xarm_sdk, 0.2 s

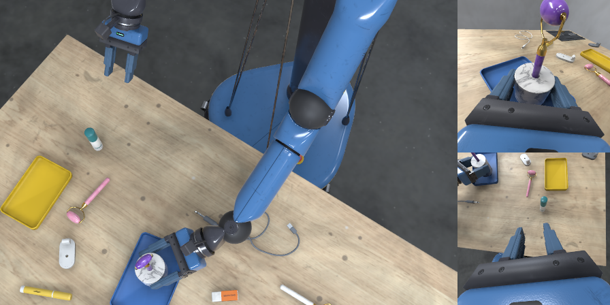R 506 -122 1058, 54 24 -81, 49 -87 7, 40. L 735 245 892, 90 -31 -31, -33 -95 0, 70. Base. Camera 732 550 2213, -23 -28 -93, -75 66 -2
right.set_servo_cartesian([505.8, -122.1, 1057.5, 175.4, -36.0, 32.3])
right.set_gripper_position(358)
left.set_servo_cartesian([735.2, 244.9, 891.7, -179.5, -71.8, -19.6])
left.set_gripper_position(631)
base.move(0.0, 0.0, 0.0)

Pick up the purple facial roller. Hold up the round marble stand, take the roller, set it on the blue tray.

right.set_servo_cartesian([505.4, -122.4, 1057.7, 175.4, -36.0, 32.2])
left.set_servo_cartesian([734.0, 244.9, 892.3, -179.2, -71.9, -19.8])
left.set_gripper_position(848)
